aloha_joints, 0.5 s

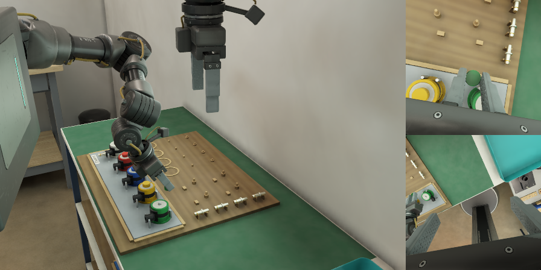R joints 151 -4 -135 103 -28 50 -160, 456 -30 1309, 0 0 -100, 0 -100 0, 110. L joints 74 44 -116 129 -73 -62 10, 415 314 923, 49 12 -86, 24 -97 1, 23. Torso joints 872. Base. Camera 317 -689 1539, 18 89 -42, 98 -21 -1
[1.285, 0.765, -2.022, 2.258, -1.266, -1.085, 0.176, 0.20, 2.632, -0.063, -2.352, 1.797, -0.497, 0.869, -2.794, 1.00, 0.872, 0.000, 0.000, 0.000]

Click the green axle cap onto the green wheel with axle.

[1.450, 0.261, -2.502, 2.324, -1.404, -1.092, 0.987, 0.00, 2.632, -0.069, -2.348, 1.793, -0.498, 0.871, -2.790, 1.00, 0.872, 0.000, 0.000, 0.000]
